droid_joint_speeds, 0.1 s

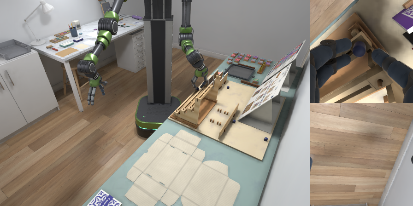R joints 10 53 22 2 -104 3, 691 -326 137, 19 -3 -98, 96 -22 19, 126, tips 0 -75 146, 12 74 147, -12 74 147. L joints 8 3 96 -37 -101 -89, 464 329 102, 2 -6 -100, -26 96 -6, 26, tips 0 22 146, 12 -21 147, -12 -21 147. Torso joints 698. Base. Camera 1711 167 914, -78 -10 -61, -10 99 -3

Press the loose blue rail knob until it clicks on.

[0.00, 0.00, -0.01, 0.00, 0.00, 0.00, 0.00, 0.000, 0.000, 0.000, 0.000, 0.000, 0.000, 0.000, 0.000, 0.000, -0.15, 0.03, -0.01, 0.00, -0.11, 0.10, 0.79, 0.000, 0.000, 0.000, 0.000, 0.000, 0.000, 0.000, 0.000, 0.000, 0.000, 0.000, 0.000, 0.00]
